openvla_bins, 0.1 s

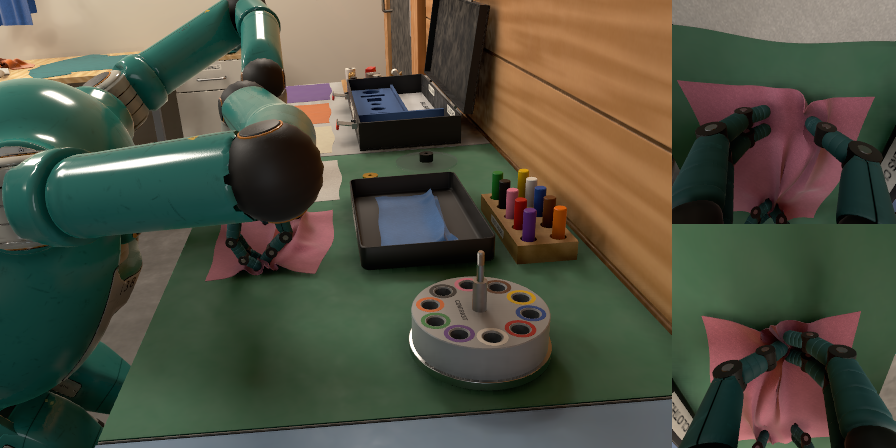R -113 53 938, 5 91 41, -100 5 1, 0, tips 0 -5 143, 12 7 145, -12 7 145. L -104 -20 1098, 7 91 40, 100 -7 -1, 38, tips 0 33 146, 12 -23 147, -12 -22 147. Base. Camera 433, -7 -91 -40

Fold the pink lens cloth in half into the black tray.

128 128 128 128 128 128 0 128 128 128 128 128 128 128 128 128 128 128 128 128 128 128 66 128 128 128 128 130 128 128 129 128 128 128 128
